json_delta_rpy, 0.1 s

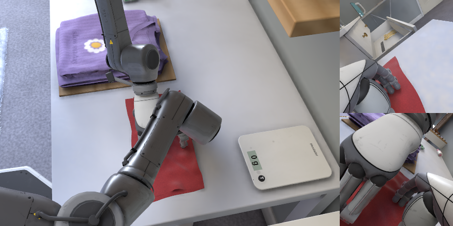R 700 -12 27, 0 1 -100, -1 100 1, 55, tips 13 15 134, 25 86 136, 6 87 136, -11 87 131. L 601 -14 26, 0 -1 -100, 0 100 -1, 55, tips 13 -15 134, 25 -86 136, 6 -87 136, -11 -87 131. Base. Camera 559 -537 868, 12 58 -81, 98 -19 2

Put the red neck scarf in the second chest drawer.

{"right": {"position": {"x": 0.2, "y": 0.1, "z": -3.2}}, "left": {"position": {"x": 0.1, "y": 0.0, "z": -2.4}}}
